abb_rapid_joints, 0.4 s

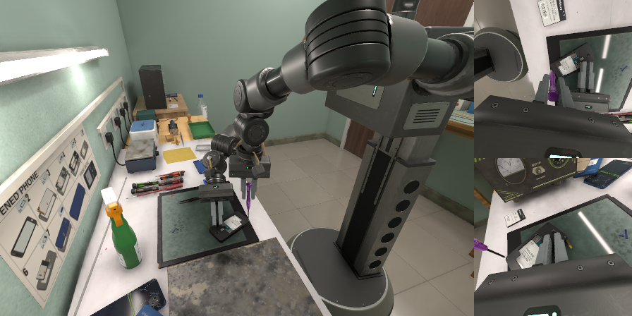R joints 66 -6 -113 35 -7 34 -113, 618 155 29, 5 86 -51, 100 -5 0, 8. L joints 100 17 -120 98 -62 6 69, 522 153 123, 0 0 -100, 98 -19 0, 16. Torso joints 739. Camera 636 651 521, -14 -87 -48, -99 16 0
T_ROB_R: MoveAbsJ [65.8,-6.3,-112.6,35.3,-6.7,34.1,-112.6], vmax, fine, tool0;
T_ROB_R: g_MoveTo 7.9;
T_ROB_L: MoveAbsJ [100.1,17.0,-120.4,98.1,-61.6,5.6,69.2], vmax, fine, tool0;
T_ROB_L: g_MoveTo 15.8;
Set_torso [739.5];

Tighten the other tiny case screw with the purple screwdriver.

T_ROB_R: MoveAbsJ [65.6,-6.6,-112.8,34.6,-6.9,34.4,-112.6], vmax, fine, tool0;
T_ROB_R: g_MoveTo 9.0;
T_ROB_L: MoveAbsJ [96.6,18.8,-113.8,97.5,-68.0,3.7,117.3], vmax, fine, tool0;
T_ROB_L: g_MoveTo 0.3;
